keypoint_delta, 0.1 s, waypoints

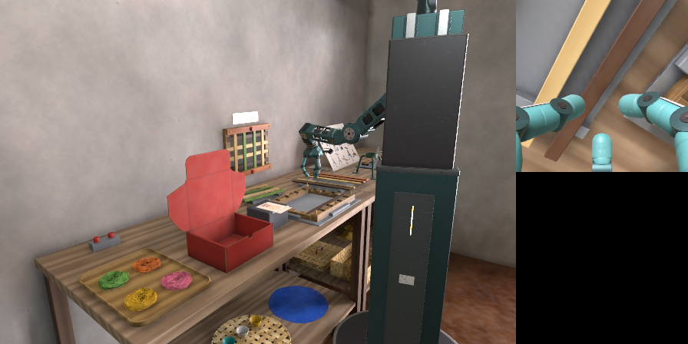R 275 415 1671, -1 100 -1, -57 -1 -82, 35, tips 0 -26 152, 22 13 153, -22 13 152. Base. Camera 492, -1 23 97, 100 3 0

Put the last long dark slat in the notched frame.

R500505502505499504498500498t500500500i500500500m500501501 B500500500
